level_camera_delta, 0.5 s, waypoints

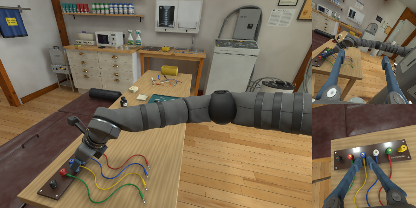R -264 456 371, -55 82 14, 24 0 97, 16. L -133 185 49, 38 7 92, 89 -28 -35, 124. Camera 484, 1 48 88, 100 -3 0

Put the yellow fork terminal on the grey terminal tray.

R502502499500500500484 L500500500
